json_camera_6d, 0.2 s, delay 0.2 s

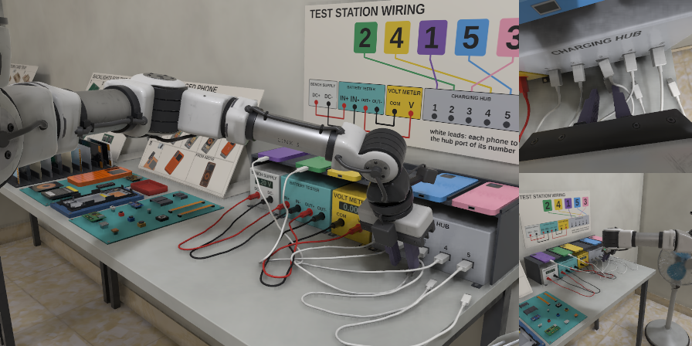R 250 151 851, 31 79 53, 71 18 -68, 24. Camera 407, -1 -96 -27
{"arm": {"position": [0.250, 0.151, 0.851], "rotation": [0.639, -0.585, 0.500, 0.705, 0.184, -0.685], "gripper": 0.024}}

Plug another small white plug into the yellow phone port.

{"arm": {"position": [0.239, 0.133, 0.844], "rotation": [0.644, -0.584, 0.495, 0.699, 0.186, -0.691], "gripper": 0.014}}
